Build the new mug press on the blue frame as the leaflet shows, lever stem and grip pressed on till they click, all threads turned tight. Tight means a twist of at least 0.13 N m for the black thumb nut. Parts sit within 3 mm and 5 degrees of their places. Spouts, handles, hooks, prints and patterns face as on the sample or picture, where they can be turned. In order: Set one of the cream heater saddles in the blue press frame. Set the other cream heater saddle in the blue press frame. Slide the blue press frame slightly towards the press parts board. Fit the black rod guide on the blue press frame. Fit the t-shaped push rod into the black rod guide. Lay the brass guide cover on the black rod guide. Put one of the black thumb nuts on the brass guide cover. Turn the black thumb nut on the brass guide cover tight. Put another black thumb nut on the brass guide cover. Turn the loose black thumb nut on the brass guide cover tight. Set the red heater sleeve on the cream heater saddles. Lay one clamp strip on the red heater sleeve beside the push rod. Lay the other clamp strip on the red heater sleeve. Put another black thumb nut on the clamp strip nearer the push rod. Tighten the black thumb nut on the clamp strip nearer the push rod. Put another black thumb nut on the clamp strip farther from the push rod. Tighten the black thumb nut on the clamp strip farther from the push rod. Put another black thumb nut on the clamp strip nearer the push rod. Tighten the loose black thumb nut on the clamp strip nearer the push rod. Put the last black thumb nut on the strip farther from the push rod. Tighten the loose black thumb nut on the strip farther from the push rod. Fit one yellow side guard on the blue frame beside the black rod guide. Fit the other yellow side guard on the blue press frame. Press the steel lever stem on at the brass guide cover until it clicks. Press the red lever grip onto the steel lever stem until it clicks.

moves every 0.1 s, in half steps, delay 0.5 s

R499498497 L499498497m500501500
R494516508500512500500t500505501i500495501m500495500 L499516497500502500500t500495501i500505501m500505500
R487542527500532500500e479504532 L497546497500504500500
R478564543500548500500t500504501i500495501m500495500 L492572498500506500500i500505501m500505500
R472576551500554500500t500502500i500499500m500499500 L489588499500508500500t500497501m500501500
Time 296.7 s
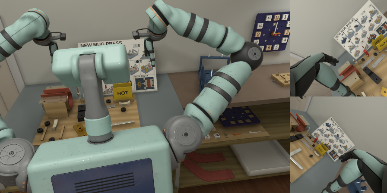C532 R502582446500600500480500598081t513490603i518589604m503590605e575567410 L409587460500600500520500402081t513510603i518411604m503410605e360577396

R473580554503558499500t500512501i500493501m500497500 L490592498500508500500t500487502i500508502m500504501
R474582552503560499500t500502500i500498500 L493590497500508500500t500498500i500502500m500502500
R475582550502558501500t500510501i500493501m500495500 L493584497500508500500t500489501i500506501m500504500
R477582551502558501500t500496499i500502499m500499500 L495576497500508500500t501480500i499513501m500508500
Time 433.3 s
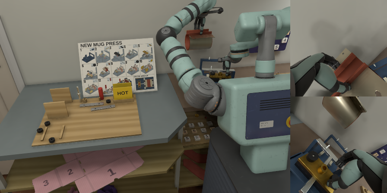C532 R602634522502599514510486599044t514509604i517564605m503565605e662555498 L572594563500600500512500401046t513492604i518434605m503434605e521578495

R481506456500490500500
R469502472500492500500
R466498493500492500500
R467498514500492500500t505501500
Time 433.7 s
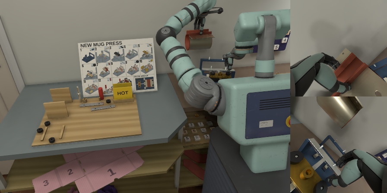C532 R608633527500599514503486599037t514515604i517564605m503565605e672556499 L572594563500600500512500401046t513492604i518434605m503434605e521578495

R473494536500492500500t505504500
R486488549500492500500t503506500
R524490540500490500500t500507500
R552494515502490501500t499502500
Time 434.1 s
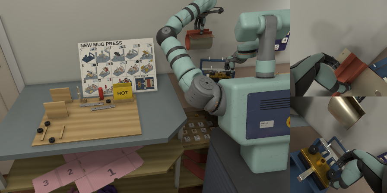C532 R604634519500599514495486599041t509511604i517564605m503565605e670555498 L572593562500600500512500401046t513492604i518434605m503434605e521578495

R541500477502490501500t498500500
R514506451500492500500
R489504453500492500500
R473502468500490500500
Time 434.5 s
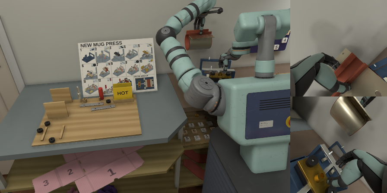C532 R600633527499599513489487598039t515513604i517564605m503565605e668557500 L571594563500600500512500401046t513492604i518434605m503434605e521578495

R466500489500490500500
R465498508500492500500t505502500
R467492529500492500500t505505500
R476488546500492500500t503508500
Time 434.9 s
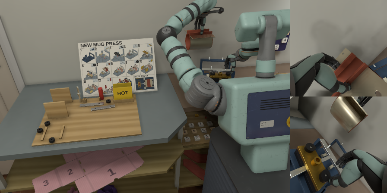C532 R607634522498599514482486597037t511516604i517564605m503565605e677558499 L572593563500600500512500401046t513492604i518434605m503434605e521578495

R512490545499492502500t501512500
R549494527499490502500e565512497
R554500488502490501500t498501500
R538504451500492500500
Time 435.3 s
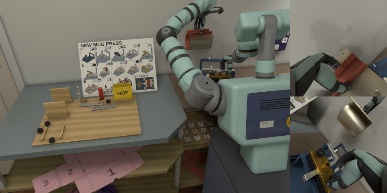C532 R600634521497599514474486596046t513507604i517564605m503565605e673558500 L572593562500600500512500401046t513492604i518434605m503434605e521578495

R504504443485496493500t498498500
R476502452475494488500
R478500472482468492500
R492498490493446497500
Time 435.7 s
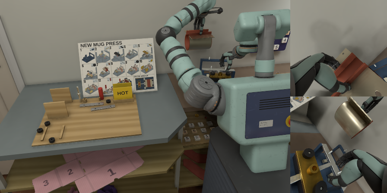C532 R605633528496599513468486594036t515516605i517564605m503565605e680560501 L572594563500600500512500401046t513492604i518434605m503434605e521578495

R503496497498460499500
R505496498499486502500
hold
hold
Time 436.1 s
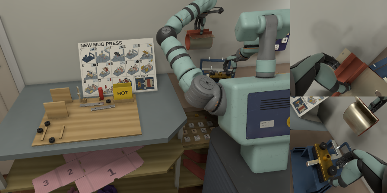C532 R605635517500600502460498592038t513514605i517564605m503565605e682559499 L572593563500600500512500401046t513492604i518434605m503434605e521578495

hold
hold
R501502498t500505500i500495500m500495500
R499504497501500498500
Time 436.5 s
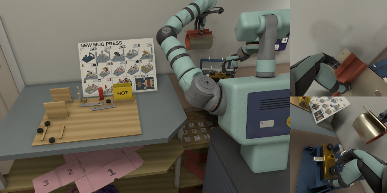C532 R605635517500600500440500580038t513514605i517564605m503565605e688563500 L572593563500600500512500401046t513492604i518434605m503434605e521578495

R499502497t500505500i500495500m500495500
Rt500504500i500495500m500495500
Rt500504500i500495500m500495500
Rt500504500i500495500m500495500
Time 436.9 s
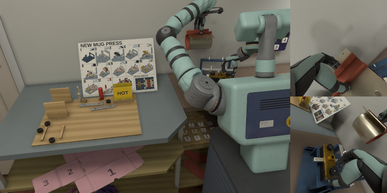C532 R605635517500600500440500580038t513514605i517564605m503565605e688563500 L572594563500600500512500401046t513492604i518434605m503434605e521578495

Rt500505500i500495500m500495500
Rt500499500i500499500m500495500
Rt500499500m500495500
R501498498500508500500t500506498i500495498m500499499
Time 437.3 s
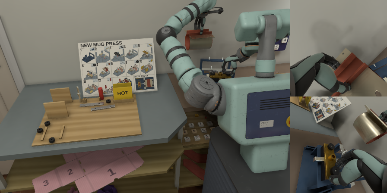C532 R604636517501600500440500580026t513520605i517558605m503558605e687563500 L572594563500600500512500401046t513492604i518434605m503434605e521578495

R500498496500546500500t501516496i500489497m500497498
R500498496500588500500t502520494i500487496m500496497e415464494
R499496497502606501500t503519494i499487496m500494497
R498496499503610499500t505520494i498485495m500494498
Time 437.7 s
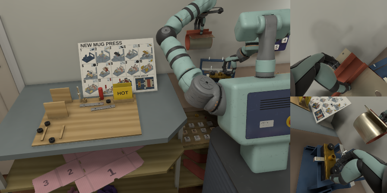C532 R604636517501600500440500580021t513521605i518556606m503553606e687563500 L572594563500600500512500401046t513492604i518434605m503434605e521578495

R498496499503612499500t508522492i498484494m501494497
R499496497502604501500t510523491m501493497
R500496496500564500500
R500496496500522500500t514522492m500492497
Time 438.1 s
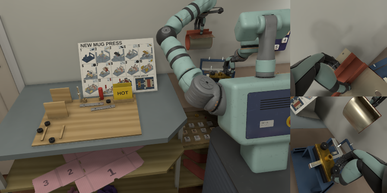C532 R604636517500600499481501598017t510524604i519554605m503553605e678558500 L572594563500600500512500401046t513492604i518434605m503434605e521578495

hold
Rt516522492
R501496498500508500500
R501496498500548500500t517522492i498485494m500491497
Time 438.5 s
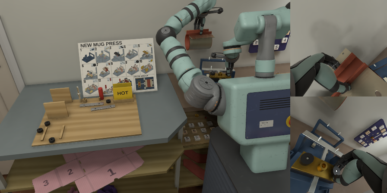C532 R604636517500600500555500583015t505526603i519552605m504554605e657555498 L572594563500600500512500401046t513492604i518434605m503434605e521578495

R500496500500582500500
R498496499500560500500t518523491
hold
hold
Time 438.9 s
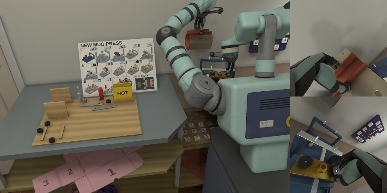C532 R604636517500600501560499580015t505526603i519552605m504554605e655556498 L572594563500600500512500401046t513492604i518434605m503434605e521578495

hold
Rt513518494i498488496m500493497
Rt505506499i499496499m500497499
Rt500499500i500501500m500501500
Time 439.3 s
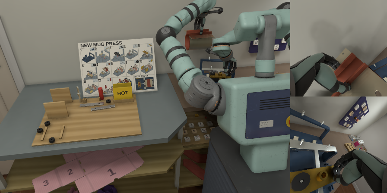C532 R604636517501600501587499550015t505526603i519552605m503554605e648558499 L572594563500600500512500401046t513492604i518434605m503434605e521578495

Rt501498500i500501500m500501500
Rt502498500i500502500m500502500
Rt502498500i500502500m500502500
Rt503494501i500506500m500505500
Rt505492501i499509500m500507500
Rt506494501i499507500m500505500
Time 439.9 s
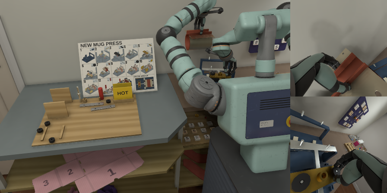C532 R604636517500600501587499550016t503525603i519553605m503555605e648558499 L572594563500600500512500401046t513492604i518434605m503434605e521578495

Ri499503500m500502500
Rt503499501
hold
Rt502500500
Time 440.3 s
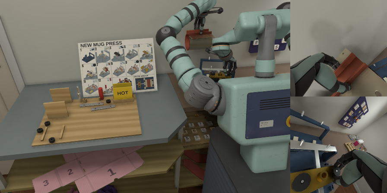C532 R604636517500600501587499550023t505522603i519556605m503558606e648558499 L572594563500600500512500401046t513492604i518434605m503434605e521578495

hold
hold
R507474499500498500500 L526518492500506500500
R517452501500492500500 L554542488500512500500
R550454510500474500500e570480492 L572550482499514502500
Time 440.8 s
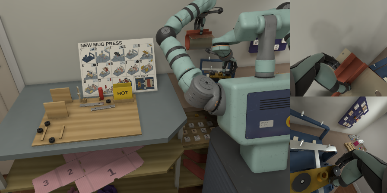C532 R604636517500600501587499550034t512516605i518562605m503563606e648558499 L572594563500600500512500401046t513492604i518434605m503434605e521578495

R585468521500454500500e616490503 L583552479499516502500
R603480525500450500500e636506505 L586556480500518500500
R603488525500456500500e637518499 L578562483500520500500
R591490522500468500500e621526490 L559574486500518500500
R576490517501480498500e600532489 L541582488500516500500
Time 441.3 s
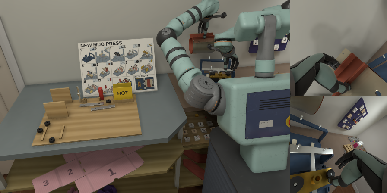C532 R607630518500600501584499555034t513516604i518562605m503563606e651555497 L579600561500600500506500400046t513492604i518434605m503434605e522580497

R542492508499490497500e554524496 L521576492500512500500
L507560494500508500500
R497496497501500498500 L498532495
hold
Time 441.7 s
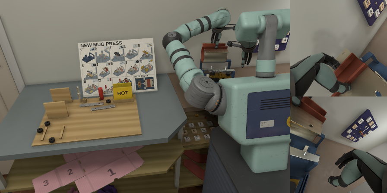C532 R628626523499600500560500580034t513516604i518562605m503563606e680555496 L597615557499600500492500400046t513492604i518434605m503434605e528586501

R499496497 L499496497
hold
hold
L500494496503500497500
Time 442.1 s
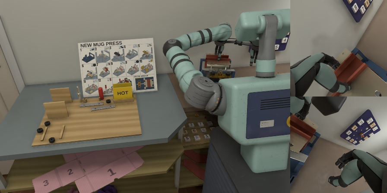C532 R637625525500600500554500584034t513516604i518562605m503563606e694559493 L601631556499600500484500401046t513492604i518434605m503434605e529596505

L501496494506498496500
L501498494505498498500
L500498496504500500500
L500500496504500500500
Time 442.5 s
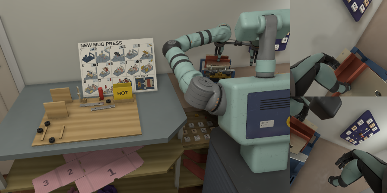C532 R636625525500600500554500584034t513516604i518562605m503563606e694559493 L601631556499600500484500401046t513492604i518434605m503434605e529597505

L499500497504500500500
L499498497504500500500
L498498495505500498500
L498498495
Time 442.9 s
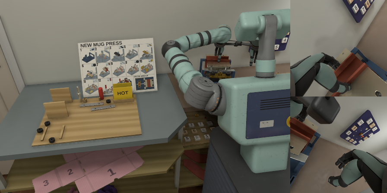C532 R636625525500600500554500584034t513516604i518562605m503563606e694559494 L601631556500600504485504401046t513492604i518434605m503434605e528597505

L499498497
hold
hold
hold
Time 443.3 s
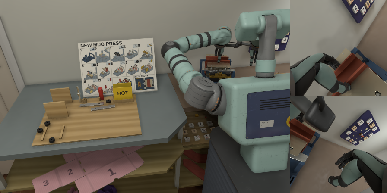C532 R636625525500600500554500584034t513516604i518562605m503563606e694559494 L601632556501600507485507401046t513492604i518434605m503434605e527598505

hold
hold
L499494497
hold
